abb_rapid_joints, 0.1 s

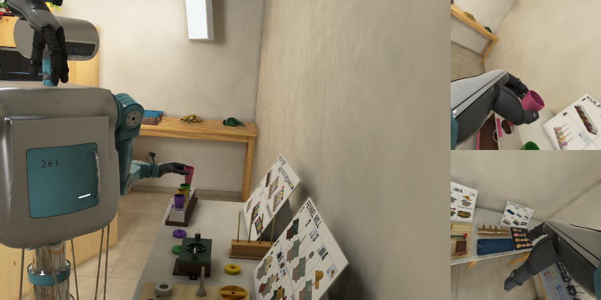R joints 122 32 -60 90 82 -115 54, 438 -177 611, 0 0 -100, 100 0 0, 96, tips 15 -12 123, 21 106 124, 4 106 125. L joints -17 5 129 73 95 -58 -1, -166 693 151, 81 57 -15, 57 -82 0, 35, tips 15 -20 124, 22 -70 126, 5 -69 125. Torso joints 429. Base. Camera 1221 -502 662, -68 70 -21, 70 71 7
T_ROB_R: MoveAbsJ [121.5,32.4,-60.1,90.0,82.4,-115.3,54.1], vmax, fine, tool0;
T_ROB_R: g_MoveTo 96.0;
T_ROB_R: Set_thumb [15.0,-12.0,123.1];
T_ROB_R: Set_index [21.2,105.6,124.3];
T_ROB_R: Set_middle [4.0,106.3,125.3];
T_ROB_L: MoveAbsJ [-17.1,4.5,129.0,73.4,95.0,-57.9,-1.4], vmax, fine, tool0;
T_ROB_L: g_MoveTo 34.8;
T_ROB_L: Set_thumb [15.4,-20.0,124.4];
T_ROB_L: Set_index [22.1,-70.3,125.8];
T_ROB_L: Set_middle [4.6,-69.5,124.9];
Set_torso [429.1];
Set_base [0.0,0.0,0.0];

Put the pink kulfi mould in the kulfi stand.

T_ROB_L: MoveAbsJ [-17.1,5.2,129.3,69.8,96.0,-58.5,-3.9], vmax, fine, tool0;
T_ROB_L: g_MoveTo 20.2;
T_ROB_L: Set_thumb [18.2,-42.1,119.3];
T_ROB_L: Set_index [20.7,-54.9,121.8];
T_ROB_L: Set_middle [4.2,-64.2,123.2];
Set_base [-0.1,0.1,0.0];
